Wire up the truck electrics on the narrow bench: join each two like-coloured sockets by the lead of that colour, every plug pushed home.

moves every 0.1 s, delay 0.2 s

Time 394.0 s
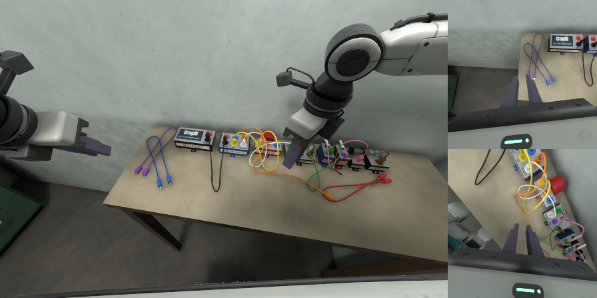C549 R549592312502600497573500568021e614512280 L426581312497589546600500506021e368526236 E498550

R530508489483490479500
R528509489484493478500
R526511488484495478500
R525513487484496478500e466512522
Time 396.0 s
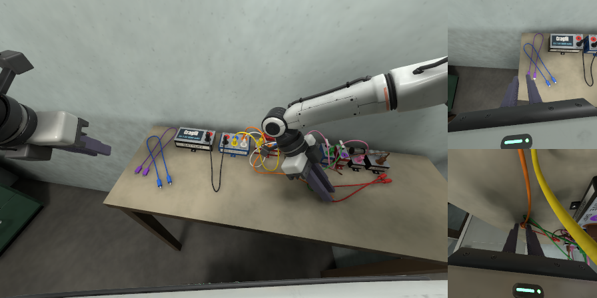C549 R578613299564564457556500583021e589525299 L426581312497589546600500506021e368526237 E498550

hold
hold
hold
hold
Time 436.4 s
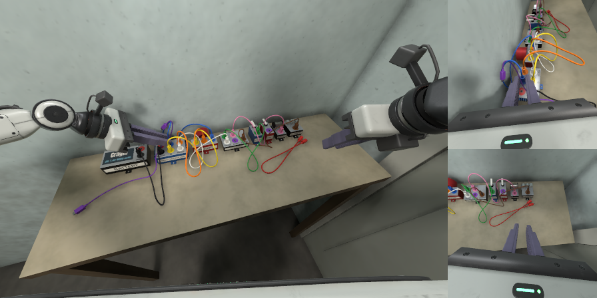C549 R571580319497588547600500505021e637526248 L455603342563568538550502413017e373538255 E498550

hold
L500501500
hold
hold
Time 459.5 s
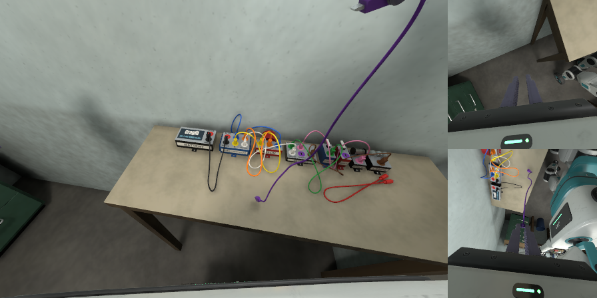C549 R534508293436577500502501400012e625502258 L362577311507598516592500462021e366533229 E498550

R520524498503473489500
R519524499504474489500
R519525499505474490500
R519526499506474491500
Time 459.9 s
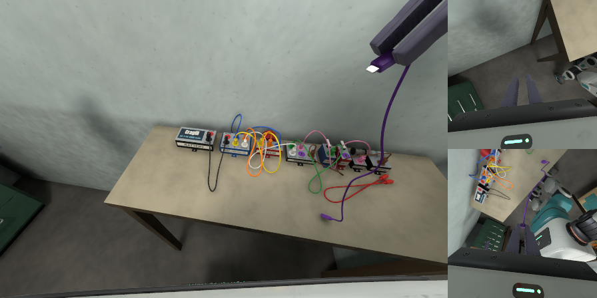C549 R543519291454586480540500409012e622502264 L362577311507598516592500462021e366533229 E498550

R519526500507474492500e498503506
R519525500508474493500
R518525500509473493500
R519525500509473494500
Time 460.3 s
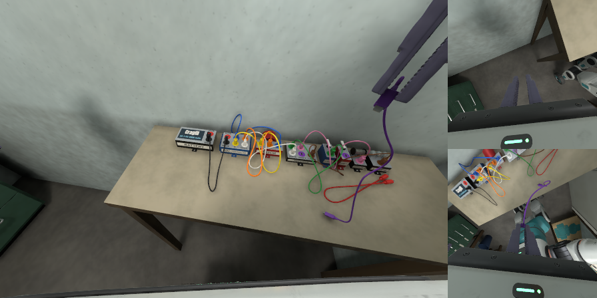C549 R552530291476593474573500432012e620504268 L362577311507599516592500462021e366533229 E498550

R519526501509474495500
R519526501510474497500e511510490
R518526502511474498500e513507484
R515526504511474499500e514511485
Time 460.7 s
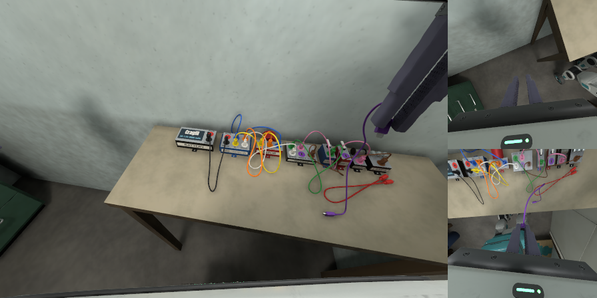C549 R560542291493598481594500466012e622508268 L362578311507599516592500462021e366533229 E498550

R513528505510474499500e514517487
R511529507510474500500e514520486
R508529509510473502500
R504529511510473503500
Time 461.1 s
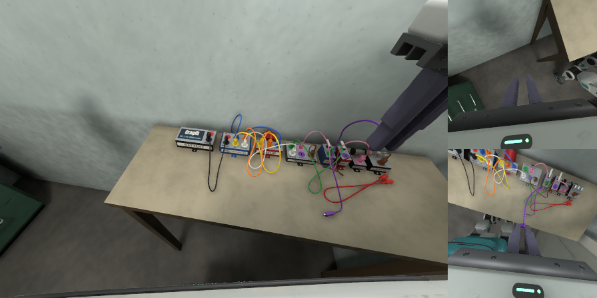C549 R567554293500600496600500506012e628513262 L362577311507598516592500462021e366533229 E498550

R501528513510474504500
R499527515510474505500
R498527515509473506500
R497527516509473506500
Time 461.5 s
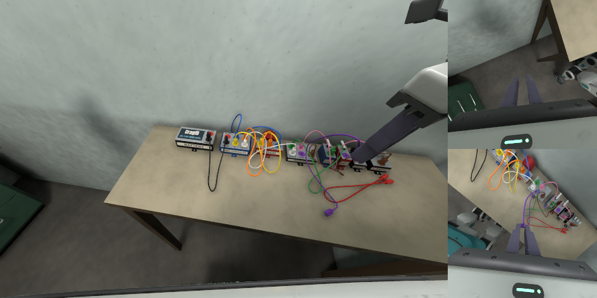C549 R569567298494599511589500545012e634523255 L362577311507598516592500462021e366533229 E498550

R496526517508474507500
R496524519507474508500
R496523522506474509500
R495519525506474510500
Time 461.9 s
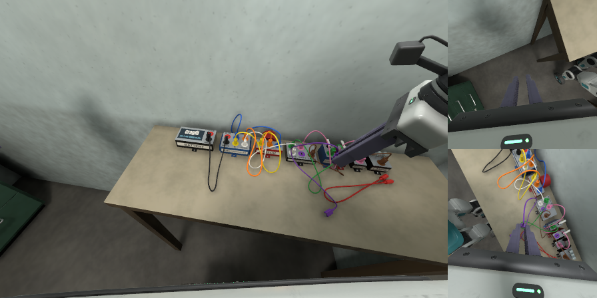C549 R568579305479596518564500577012e638532246 L362577311507598516592500462021e366533229 E498550

R495515528505474510500
R495516531503479508500
R494521533502486505500
R495527525502493502500
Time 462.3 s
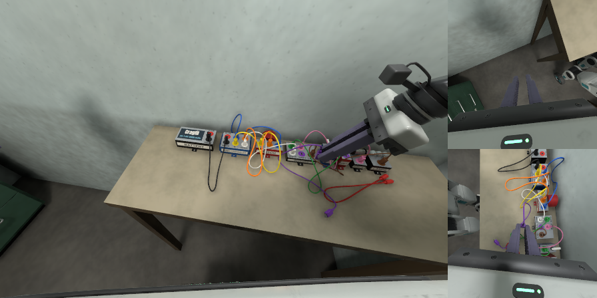C549 R566587316458590512530501596012e638534248 L362577311507598516592500462021e366533229 E498550

R498531513e495503511
R500527505501500500500
R500520502
R500513500
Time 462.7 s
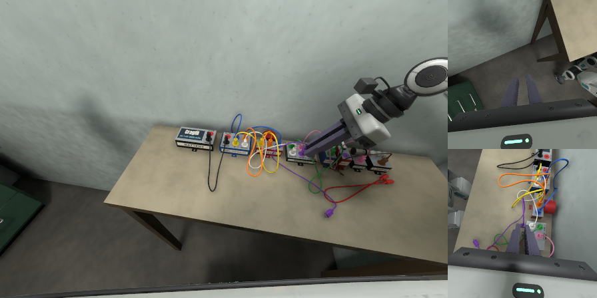C549 R564599326453588508517500599012e635536257 L362577311507599516592500462021e366533229 E498550

R501506501
R505502505
R508501509
R510500511
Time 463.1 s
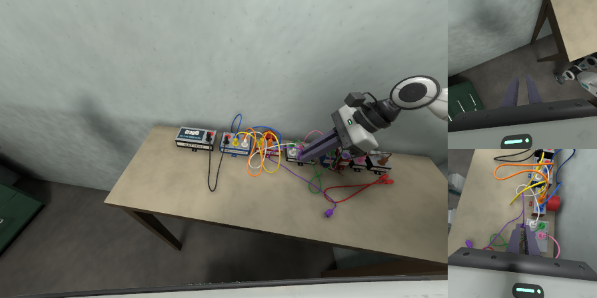C549 R564605327453588508517500599012e634537258 L362577311507599516592500462021e366533229 E498550

R510500512
R509500512
R508499510
R505499506
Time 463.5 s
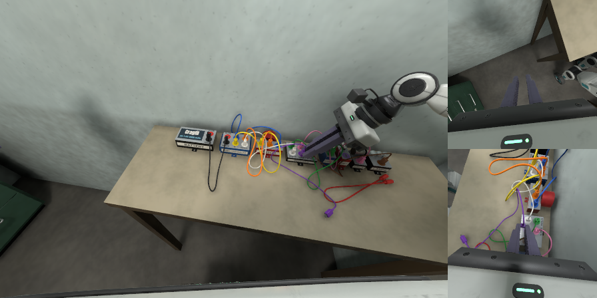C549 R568605332452588508516500599012e634537260 L362577311507598516592500462021e366533229 E498550

hold
hold
R501502500
R502503500500499500500
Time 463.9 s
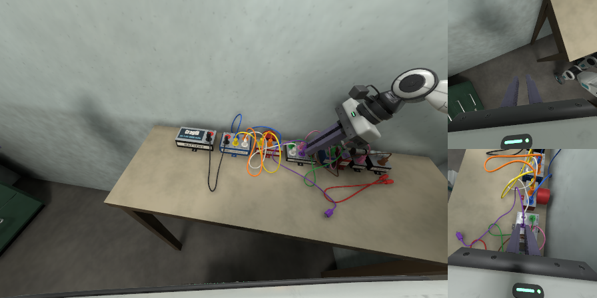C549 R570605334452588508516500599012e633537261 L362577311507598516592500462021e366533229 E498550

R501504501
R499504501
R499504500
R500504499
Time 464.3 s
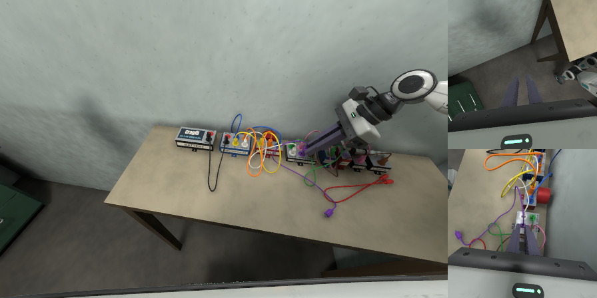C549 R570606335452588508515500599012e633538262 L362577311507598516592500462021e366533229 E498550

R501506499
R501508499
R501513500
R501518499
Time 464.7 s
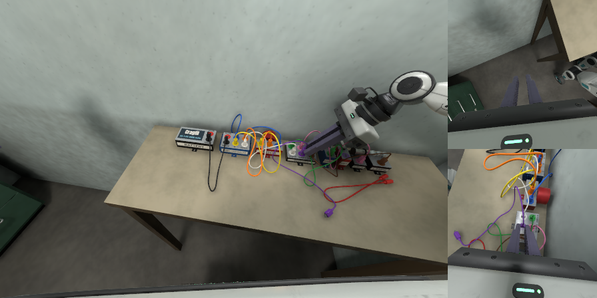C549 R570606335452587508515499599012e633538262 L362577311507598516592500462021e366533229 E498550

R501519499
R501517499
R501510499
R501505500
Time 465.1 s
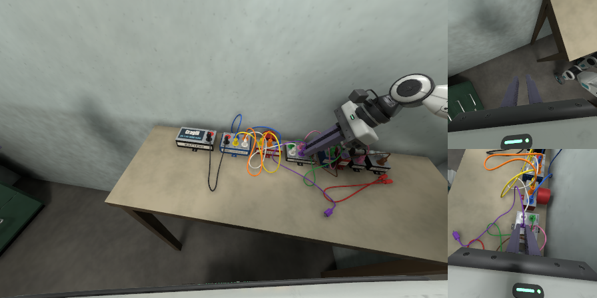C549 R570607335450586509515499599012e633539262 L362577311507598516592500462021e366533230 E498550

R501503500
hold
hold
hold
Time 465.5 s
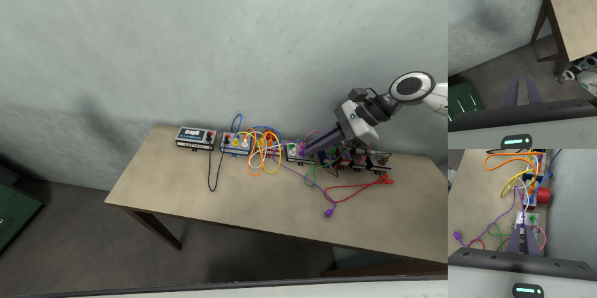C549 R570607335452587508515500599012e633538262 L362577311507598516592500462021e366533229 E498550

R501503499
hold
R501503498
hold
hold
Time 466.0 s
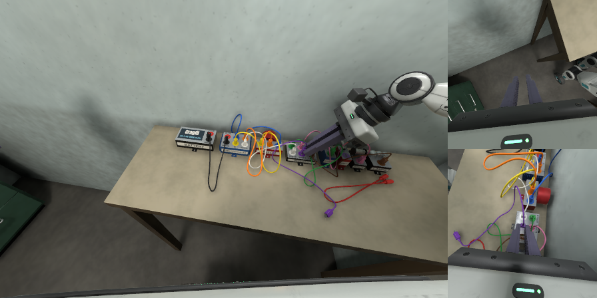C549 R570607335452587508516499599012e633538261 L362577311507598516592500462021e366533229 E498550

hold
R501504499
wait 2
R501502499
R501501499
R501499499
R501498499
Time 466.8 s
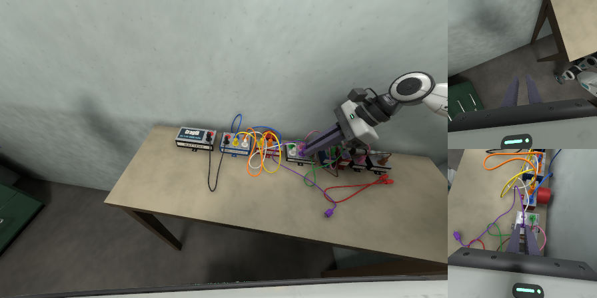C549 R570607335452587508516500599012e633538261 L362577311507598516592500462021e366533229 E498550

hold
hold
hold
hold
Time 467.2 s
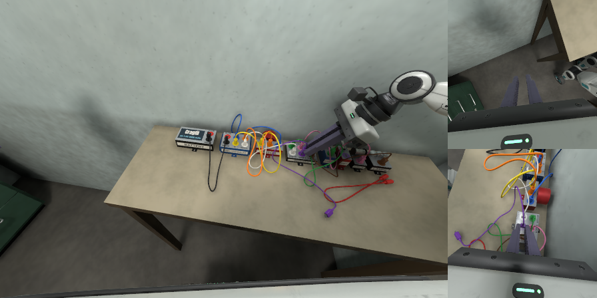C549 R570606334452587508516500599012e633538261 L362577311507598516592500462021e366533229 E498550

R502502500
R502503500
R501503500500500498500
R501503500499500494500e498494506
R501503500498501491500
R501503500499501493500
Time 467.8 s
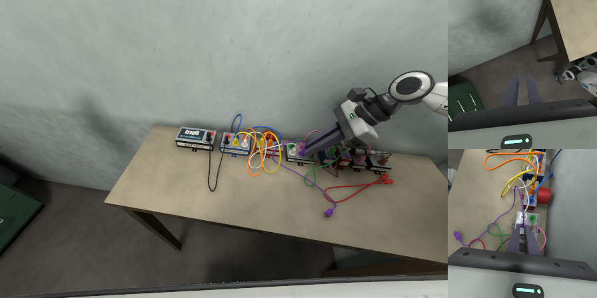C549 R570607335453588508515499599012e633538262 L362577311507598516592500462021e366533229 E498550

hold
hold
R502505499
R501508499499500499500
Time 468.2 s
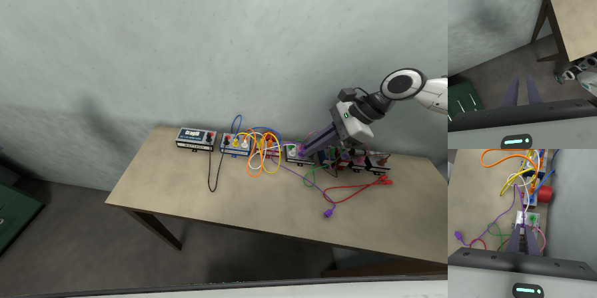C549 R569608335460591507516499599012e632537264 L362578311507599516592500462021e366533229 E498550

R501512499
R501516499
R502516499
R502514499
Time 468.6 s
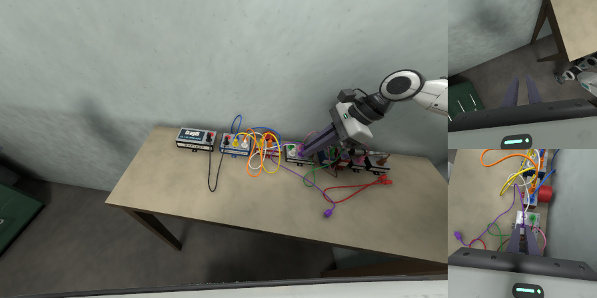C549 R569608335459591507516499599012e632537265 L362578311507598516592500462021e366533229 E498550

R502506499
R502501499
R501500499
hold
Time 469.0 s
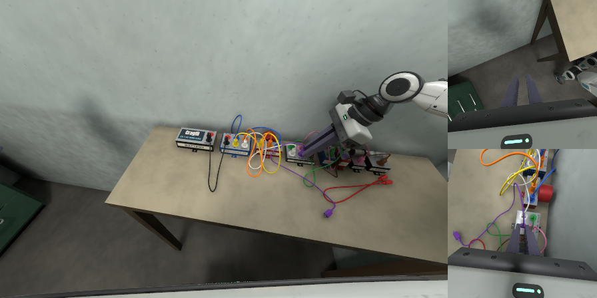C549 R569609335459591507516499599012e632538264 L362578311507598516592500462021e366533229 E498550

hold
hold
R502502499500500503500
R502504499501500506500
R502502499501500505500
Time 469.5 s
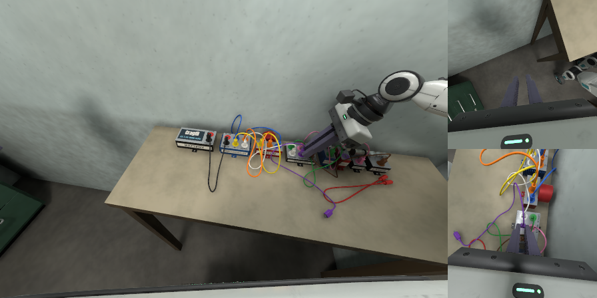C549 R569609334460591507516500599012e631538264 L362578311507599516592500462021e366533229 E498550

R502500499
hold
hold
hold
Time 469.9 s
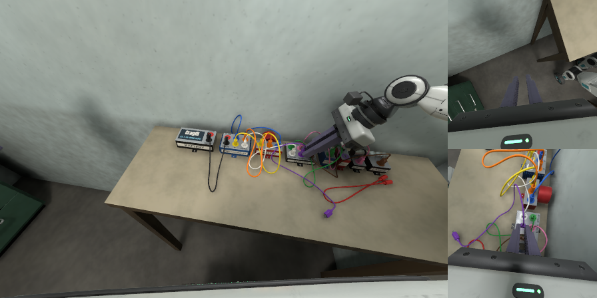C549 R570609334454588508516499599012e633539262 L362578311507598516592500462021e366533229 E498550

R502500499499500499510
R502500499499500499506
R502500499500500500500
hold
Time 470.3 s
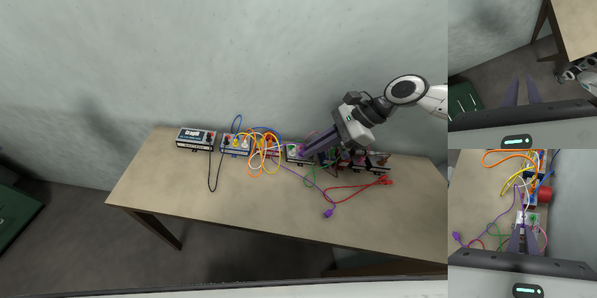C549 R570609334454589508516500599012e633539262 L362578311507599516592500462021e366533229 E498550

hold
hold
R502495500
R506487499
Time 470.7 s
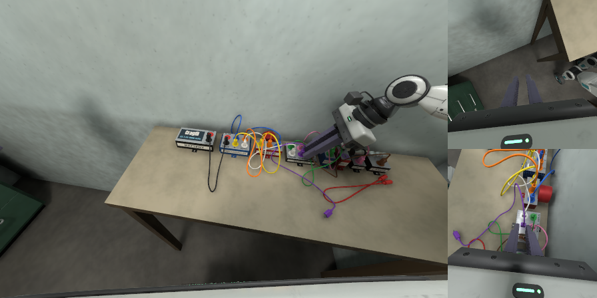C549 R570609334454588508516499599018e633539262 L362578311507598516592500462021e366533229 E498550

R508481498500504500500
R509479498500511500500
R508481498500519499500
R505484498500525499500
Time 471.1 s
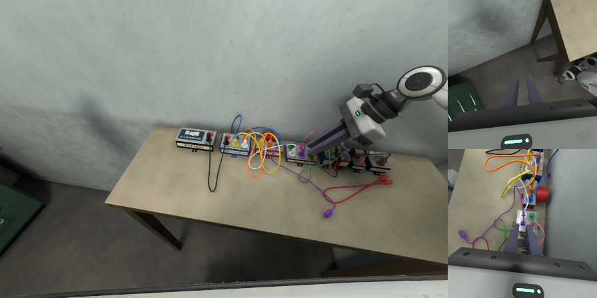C549 R572603334454588510520499598018e634538260 L362578311507599516592500462021e366533229 E498550

R503487497499528500500
R502489498499528500500
R501490496499528500503
R500491493499529499500
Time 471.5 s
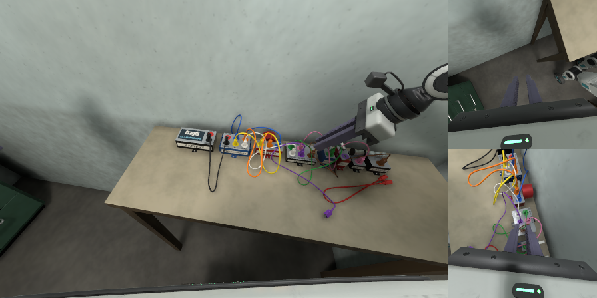C549 R575596333462589526555500583018e637536251 L362578311507598516592500462021e366533229 E498550

R500493490499529499500
R499496489498529499500
R500498488498529500500
R499499487497529500500
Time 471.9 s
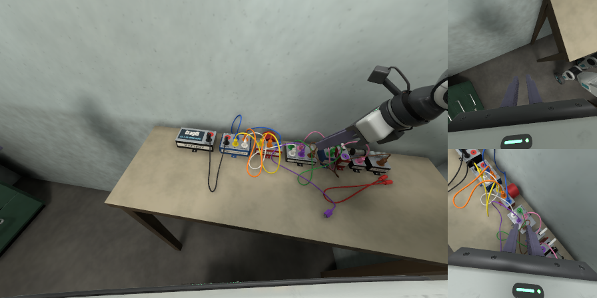C549 R575593329478590538585499552021e638536247 L362578311507599516592500462021e366533229 E498550

R499500486496528499500e495493515
R499501486496528499500e493489519
R500501486495529500500e492491521
R500501485493528500500
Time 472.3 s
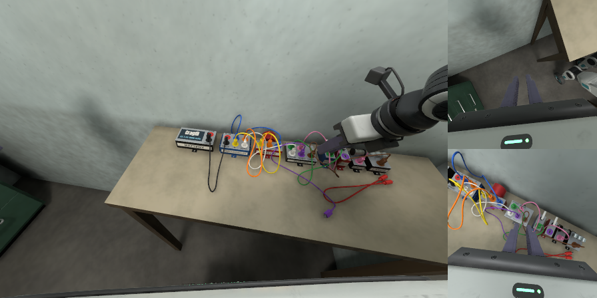C549 R575592323496592540599499511021e637534250 L362578311507599516592500462021e366533229 E498550

R499502485492528501500
R499502485491528502500
R500502484490527503500
R500503483489526504500
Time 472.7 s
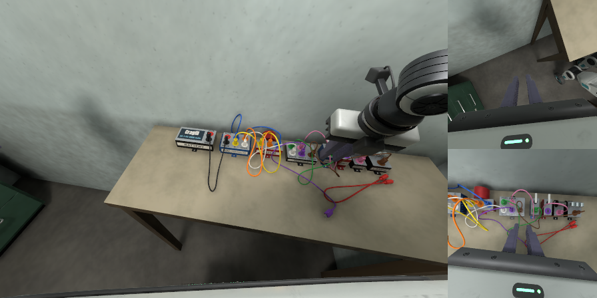C549 R575592317511595529595498469021e633530260 L362577311507598516592500462021e366533229 E498550

R500503483487524506500
R500503483486523508500
R501504482485521510500
R501505481483519512500
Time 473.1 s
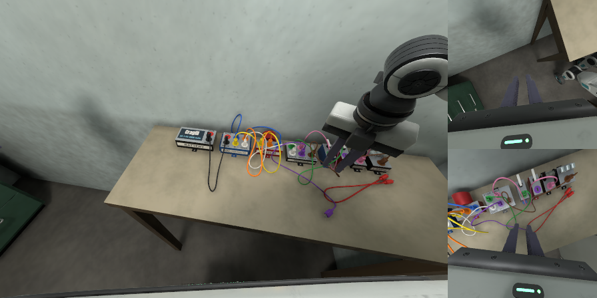C549 R575593310511599506576495436021e630529265 L362577311507599516592500462021e366533229 E498550

R501506481482517515500
R502506482482515517500
R502506482482512518500
R502507482482509519500
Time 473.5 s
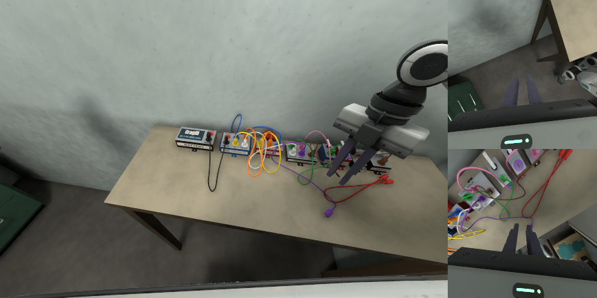C549 R575595301489597479557489418021e633532261 L362577311507598516592500462021e366533229 E498550

R502508483482507521500
R501509484482505521500
R501511486483504521500e500508502
R500512487483503522500e496510510
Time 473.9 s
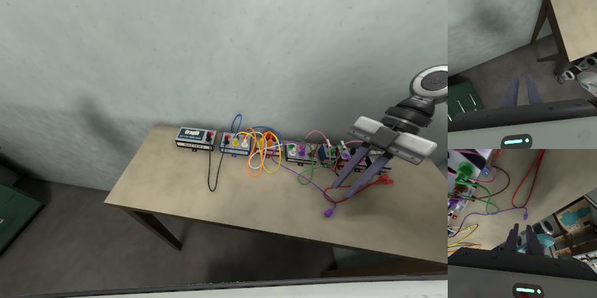C549 R576598294458580457550481415021e636537255 L362577311507598516592500462021e366533229 E498550

R499513490485502519500
R497515493489501513500
R497512496494500508500
R498506499498500503500
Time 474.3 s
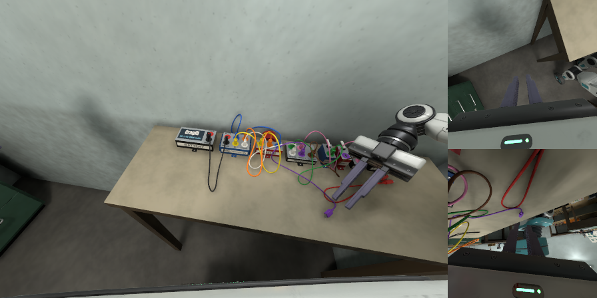C549 R576604289436552443553477418021e634542257 L362577311507598516592500462021e366533229 E498550

R500501500
hold
hold
R499504499508500504500
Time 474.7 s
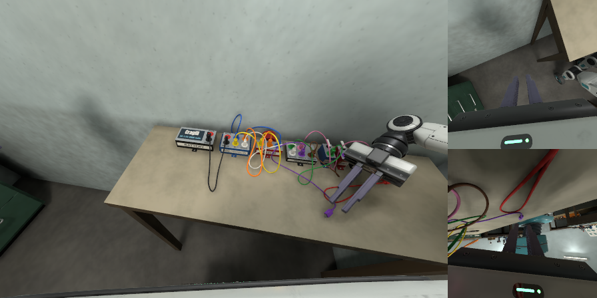C549 R575606288433546442554476419021e633544260 L362578311507599516592500462021e366533229 E498550

R498508498515500508500
R498509497518500509500
R497509498517500509500
R497509498510500506500
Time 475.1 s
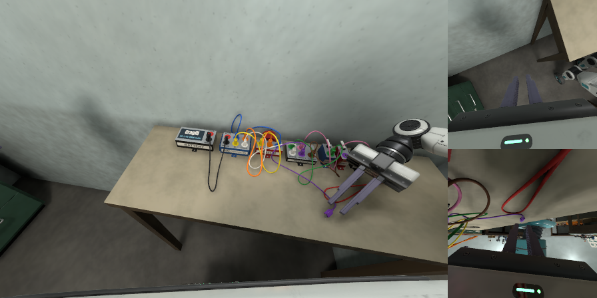C549 R575609288430549449555492417021e635544256 L362577311507598516592500462021e366533229 E498550

R498509498
R498508499
R499505500500499500479
hold
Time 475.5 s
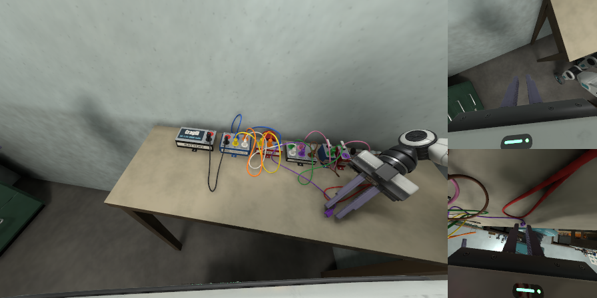C549 R574613287426550455555507417021e637544251 L362577311507599516592500462021e366533229 E498550

R500501500
hold
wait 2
R500493500
R500484500500500499500
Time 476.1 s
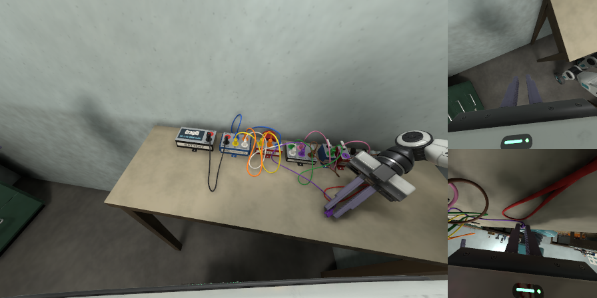C549 R573613287426550454556507417014e636545252 L362578311507598516592500462021e366533229 E498550

R500475503501497497500
R500471506503494495500
R499471511505488491500
R498474515507484488500e491490527
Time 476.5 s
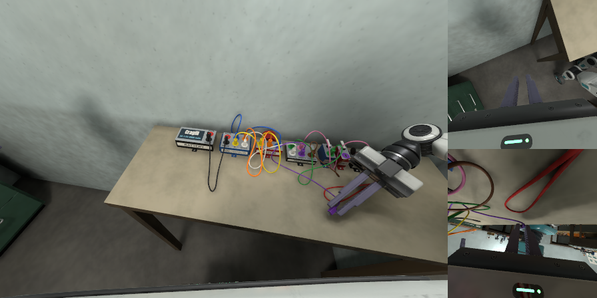C549 R573607287428552454557506418014e637543251 L362577311507598516592500462021e366533229 E498550

R498477519508482487500e488486531
R499479520509483487500
R499482518509485489500
R499486515508487492500
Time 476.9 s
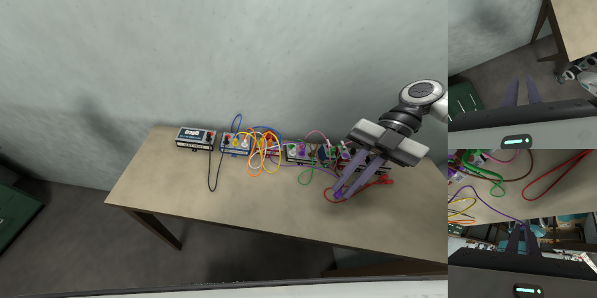C549 R573595293449567446575503433014e633538260 L362577311507599516592500462021e366533229 E498550

R499492509505493496500
R500497503502498499500
hold
hold
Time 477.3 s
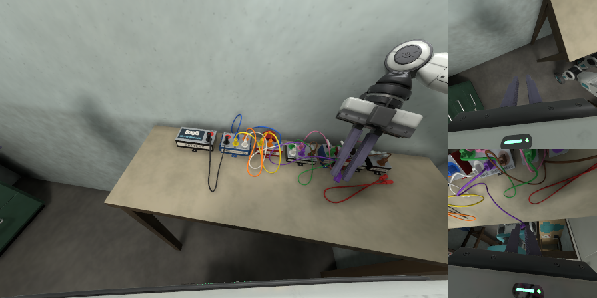C549 R573589300468579447586500448014e629534269 L362578311507599516592500462021e366533229 E498550

hold
B500500493
B500500477
L501500501 B500500459
